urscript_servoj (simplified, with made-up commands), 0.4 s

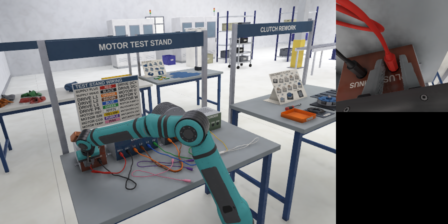R joints -39 19 88 -24 52 51, 771 490 53, 50 -1 -87, 1 100 -1, 26. Base. Camera -438 643 735, 82 -46 -33, -50 -86 -5
servoj([-0.6885, 0.3279, 1.5396, -0.4262, 0.9064, 0.8953])
rq_move(194)
set_base([0.000, 0.000, 0.0000])

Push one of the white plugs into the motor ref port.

servoj([-0.6913, 0.3186, 1.5419, -0.4264, 0.9108, 0.8967])
set_base([0.000, 0.000, 0.0005])
